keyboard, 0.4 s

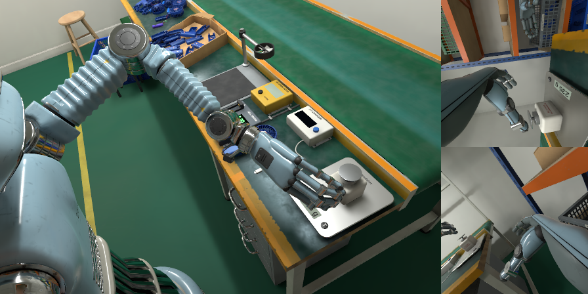R 36 681 48, 9 22 97, 99 4 -10, 108, tips 16 23 126, 25 155 127, 7 155 127, -11 156 122, -28 156 103. L 121 544 354, 80 54 25, -33 6 94, 108, tips 16 -26 126, 25 -151 127, 6 -152 127, -12 -153 123, -27 -153 105. Camera 689, -13 74 66, 98 18 0

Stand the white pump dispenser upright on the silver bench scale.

esc
